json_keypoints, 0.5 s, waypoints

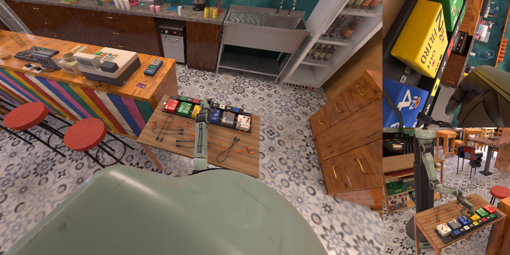R 715 310 98, 84 -33 -43, 36 93 -3, 5, tips 22 39 128, 24 73 129, 8 52 89, -13 49 80. Base. Head 38 57. Camera 85 43 817, 44 34 -83, 61 -79 0
{"arm": {"points": [614.0, 349.8, 149.9, 710.2, 298.0, 98.8, 719.2, 321.4, 98.1], "thumb": [22.5, 38.6, 127.7], "index": [24.1, 73.5, 129.3], "middle": [7.5, 52.0, 89.0], "ring": [-13.4, 48.6, 79.6]}, "base": [0.0, 0.0, 0.000], "head": [0.655, 0.988]}

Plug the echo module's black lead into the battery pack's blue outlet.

{"arm": {"points": [613.5, 319.7, 218.3, 686.4, 288.2, 127.3, 692.1, 314.7, 126.8], "thumb": [22.5, 37.4, 128.7], "index": [23.8, 75.7, 130.5], "middle": [7.6, 52.0, 89.9], "ring": [-13.4, 48.6, 80.3]}, "base": [0.0, 0.0, 0.001], "head": [0.653, 0.988]}
